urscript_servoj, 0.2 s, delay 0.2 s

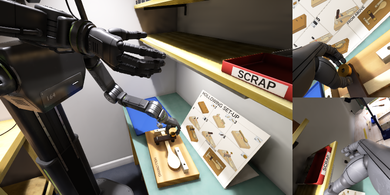R joints 143 40 -120 134 -133 69 22, 515 -81 646, 74 65 -16, 59 -75 -30, 81, tips 13 -10 103, 18 89 104, 3 90 105, -11 90 102, -24 88 86. L joints 5 19 -18 95 -10 -70 56, 493 252 103, 0 -1 -100, -85 -53 0, 31, tips 13 -17 105, 20 -61 106, 5 -61 105, -8 -34 53, -18 -32 48. Torso joints 921. Base. Camera 619 -371 703, -34 80 -49, 93 35 -8
servoj([2.4882, 0.7001, -2.0995, 2.3351, -2.3299, 1.2009, 0.3892]) # right
rq_move(0) # right
set_thumb([0.013, -0.010, 0.103]) # right
set_index([0.018, 0.089, 0.104]) # right
set_middle([0.003, 0.090, 0.105]) # right
set_ring([-0.011, 0.090, 0.102]) # right
set_little([-0.024, 0.088, 0.086]) # right
servoj([0.0840, 0.3232, -0.3201, 1.6546, -0.1797, -1.2267, 0.9717]) # left
rq_move(156) # left
set_thumb([0.013, -0.017, 0.105]) # left
set_index([0.020, -0.061, 0.106]) # left
set_middle([0.005, -0.061, 0.105]) # left
set_ring([-0.008, -0.034, 0.053]) # left
set_little([-0.018, -0.032, 0.048]) # left
set_torso([0.921])
set_base([0.000, 0.000, 0.0000])

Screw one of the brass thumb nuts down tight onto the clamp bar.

servoj([2.4887, 0.7018, -2.0997, 2.3367, -2.3308, 1.2007, 0.3893]) # right
servoj([0.0892, 0.2785, -0.3120, 1.6425, -0.2585, -1.2831, 1.0345]) # left
rq_move(157) # left
set_index([0.021, -0.061, 0.106]) # left
set_ring([-0.008, -0.034, 0.055]) # left
set_little([-0.018, -0.032, 0.049]) # left
